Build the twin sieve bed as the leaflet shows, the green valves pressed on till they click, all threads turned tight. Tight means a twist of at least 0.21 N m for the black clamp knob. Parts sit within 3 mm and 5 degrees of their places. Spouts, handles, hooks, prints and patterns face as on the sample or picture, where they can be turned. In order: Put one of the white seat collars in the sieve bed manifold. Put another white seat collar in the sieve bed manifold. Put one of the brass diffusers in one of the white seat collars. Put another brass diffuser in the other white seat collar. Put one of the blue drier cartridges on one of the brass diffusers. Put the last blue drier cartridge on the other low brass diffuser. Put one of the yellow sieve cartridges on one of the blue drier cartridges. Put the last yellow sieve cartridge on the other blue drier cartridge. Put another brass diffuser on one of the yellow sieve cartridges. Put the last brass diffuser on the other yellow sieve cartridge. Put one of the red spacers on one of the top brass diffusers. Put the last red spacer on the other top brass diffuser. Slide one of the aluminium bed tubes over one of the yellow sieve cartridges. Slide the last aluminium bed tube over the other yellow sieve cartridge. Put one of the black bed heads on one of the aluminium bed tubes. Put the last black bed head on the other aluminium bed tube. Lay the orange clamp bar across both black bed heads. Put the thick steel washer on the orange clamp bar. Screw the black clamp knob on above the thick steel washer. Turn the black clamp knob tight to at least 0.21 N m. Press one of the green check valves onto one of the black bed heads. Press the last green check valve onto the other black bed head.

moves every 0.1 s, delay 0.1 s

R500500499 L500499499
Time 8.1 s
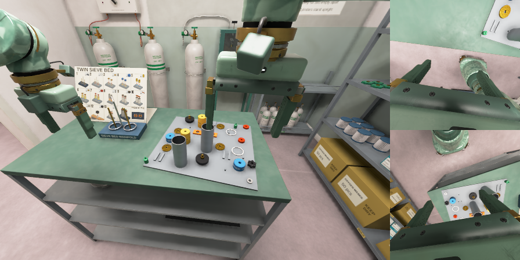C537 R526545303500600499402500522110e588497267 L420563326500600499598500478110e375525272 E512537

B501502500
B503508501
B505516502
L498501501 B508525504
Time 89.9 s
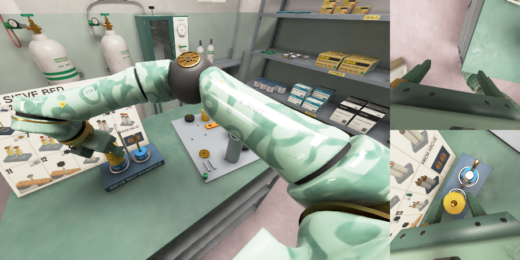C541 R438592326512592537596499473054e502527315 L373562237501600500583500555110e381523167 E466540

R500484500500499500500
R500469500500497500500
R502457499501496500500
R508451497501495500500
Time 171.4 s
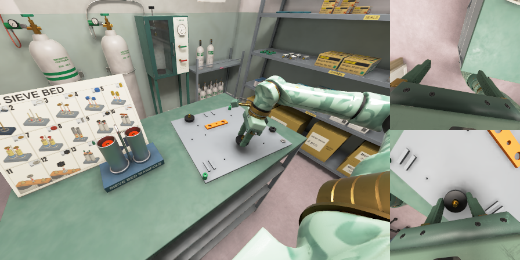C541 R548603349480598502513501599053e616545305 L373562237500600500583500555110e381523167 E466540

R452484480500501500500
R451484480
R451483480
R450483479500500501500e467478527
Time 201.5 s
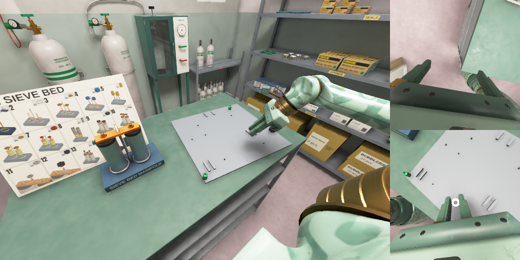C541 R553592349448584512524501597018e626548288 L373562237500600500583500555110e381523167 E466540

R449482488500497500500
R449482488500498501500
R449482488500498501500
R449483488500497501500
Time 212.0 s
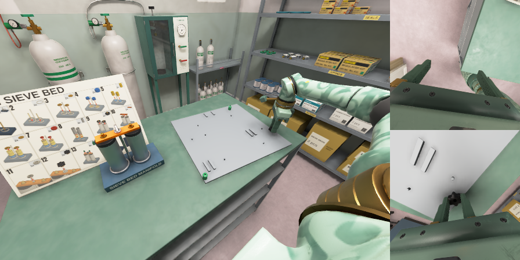C541 R599613376501600499529501596027e614545308 L373563237500600500583500555110e381524167 E466540

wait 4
R500500499
hold
hold
hold
R500492499
R498485499
R490481496500498500500
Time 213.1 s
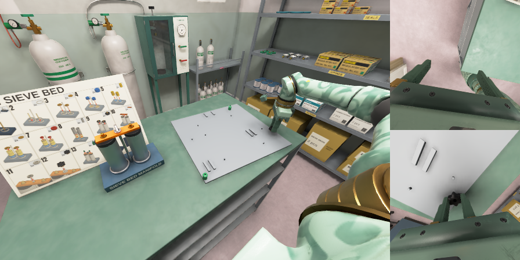C541 R599611376501600499529501596027e614544307 L373563237500600500583500555110e381524167 E466540

R479480493500497500500
R466480488500496500500
R456482485500495500500
R452483483500494500500
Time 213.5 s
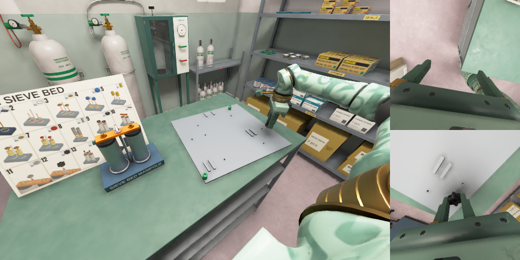C541 R586603372501600500524500597027e615544307 L373563237500600500583500555110e381524167 E466540

R451483482499494500500
R450482482499494501500
R450482483500494501500
R450482483500493501500
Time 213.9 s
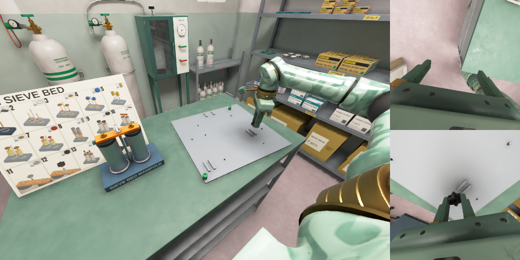C541 R565596366501600500515500599027e611542311 L373563237500600499583500555110e381524167 E466540

R450483482499493500500
R450483482499494500500e479488519
R450482483500494501500e477486519
R450482483500494501500
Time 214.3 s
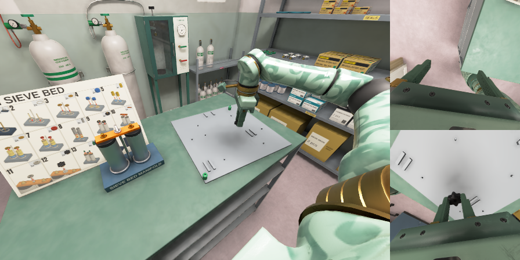C541 R544589359501600500506500600027e603538319 L373563237500600500583500555110e381524167 E466540

R451483482500494500500
R451482483500494500500
R451482482499494501500
R451483483499494501500
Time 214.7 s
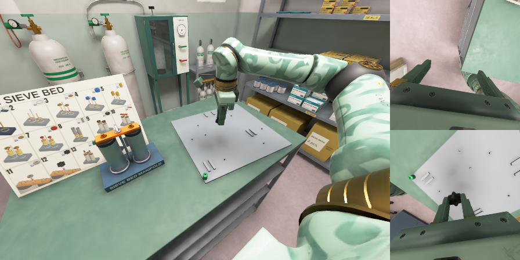C541 R523581352501600500497500600027e590533327 L373563237500600500583500555110e381524167 E466540

R451483483500494500500
R451483483500493500500
R450482482500493501500
R450483482500494501500
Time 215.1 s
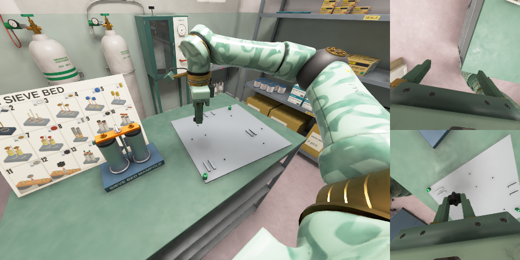C541 R502574346501600499488501599027e572528333 L373563237500600499583500555110e381524167 E466540

R450483483500494501500
R451484484500494501500
R450485484500494501500
R449486484500494500500
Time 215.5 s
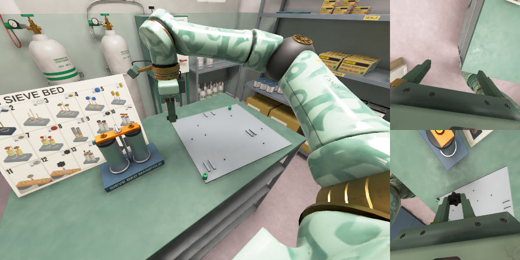C541 R481568340501600499479501598027e552522334 L373563237500600499583500555110e381524167 E466540

R449487484500494500500
R449489485501494501500
R449491486501494501500
R453493487501494501500
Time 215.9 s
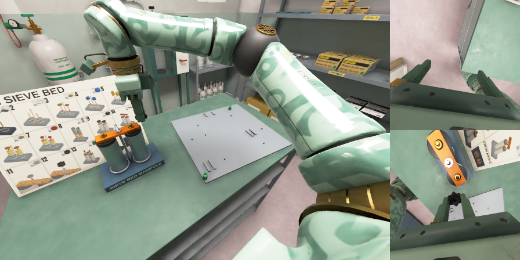C541 R459563334502600500471501596027e530518328 L373563237500600499583500555110e381524167 E466540

R460495489500495501500
R472498493500496501500
R483500497
R493500499
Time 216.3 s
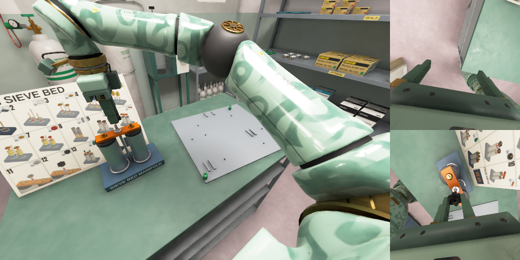C541 R446562331501600500465501594027e516517322 L373563237500600500583500555110e381524167 E466540

hold
hold
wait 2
R501504501
R501507501
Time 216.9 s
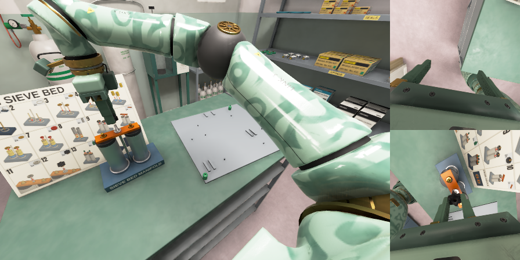C541 R446562331501600500465501594027e516518322 L373563237500600500583500555110e381524167 E466540

R501508500
R501507500
hold
hold
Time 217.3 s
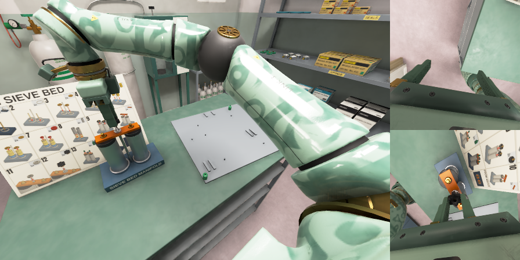C541 R446566331501600500466501594027e517520323 L373563237500600500583500555110e381524167 E466540

hold
R500503499
R500506499
R501507500
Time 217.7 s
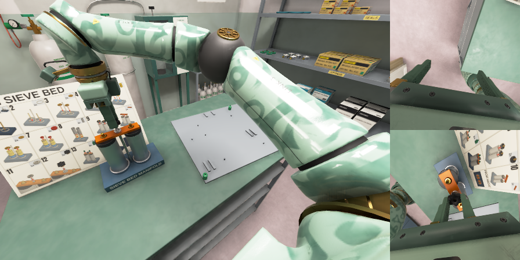C541 R446567331501600500465500594027e517520323 L373563237500600500583500555110e381524167 E466540

R501506500500503500500
R501504499500521500500
R500503499500541500500
R500503499500551500500
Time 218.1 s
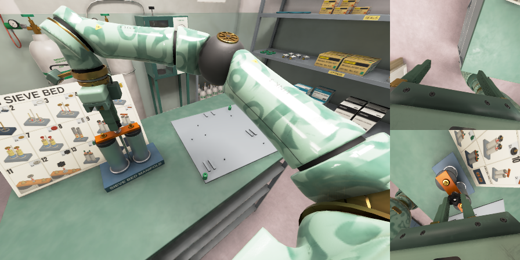C541 R446568331501600500493500600027e517522324 L373563237500600500583500555110e381524168 E466540

R500503500500553500500
R500503500500554500500e500511503
R500503500500554500500
R500503500500554500500
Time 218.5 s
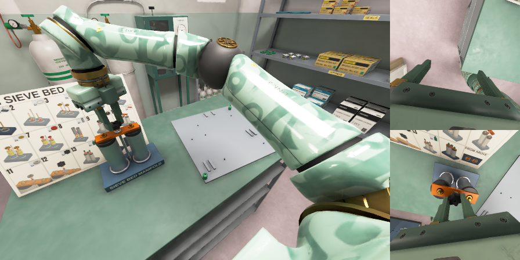C541 R446568331501600500564500577027e516524324 L373562237500600500583500555110e381524167 E466540

R500503500500554500500
R501503500500554500500
R501503500500554499500
R501503500500554499500
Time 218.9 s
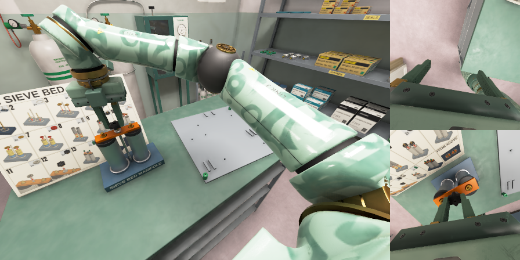C541 R446568331501600500599499511027e516527325 L373562237500600500583500555110e381524167 E466540

R501503500500554500500e498513502
R501503500500554499500
R501503500500554499500
R501503500500554500500
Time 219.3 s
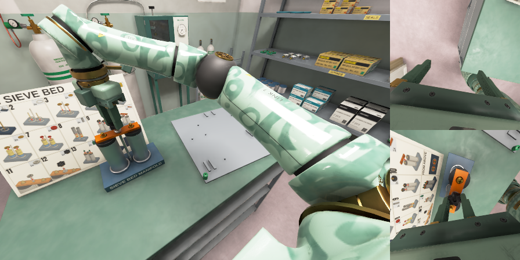C541 R446568331500600500579500439027e515530325 L373562237501600500583500555110e381524167 E466540

R501503500500554500500e499504500
R502503500500554499500
R502502500500554499500e501500500
R502502500499554500500
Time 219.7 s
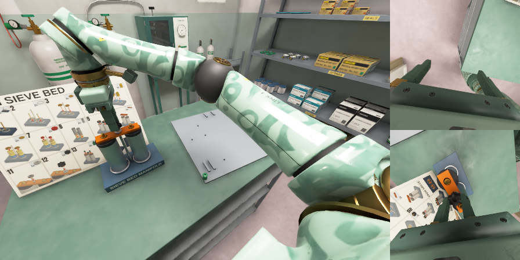C541 R446568331500600500514500401027e515532325 L373563237501600500583500555110e381524168 E466540

R502502500499554500500
R502502500500554499500
R502502500500551499500
R502502499499533500500
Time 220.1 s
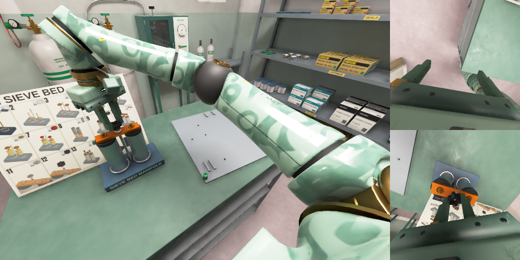C541 R446568331501600501443501418027e514534325 L373562237501600500583500555110e381524167 E466540

R502502499499513500500
hold
hold
R502502499499501499516
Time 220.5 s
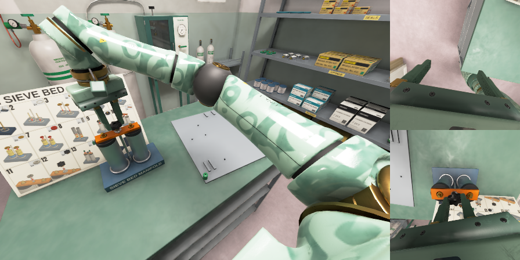C541 R446568331500600500434501425027e514534325 L373562237501600500583500555110e381524167 E466540

hold
R501501500500500500500
hold
R500499499500488500500
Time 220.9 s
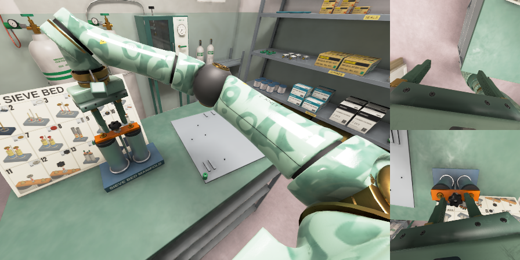C541 R446569331501600500433501425043e514535325 L373562237500600500583500555110e381524167 E466540

R500499499500467500500
R501499500500450500500
R501500500500445501500
R501500500500444500500
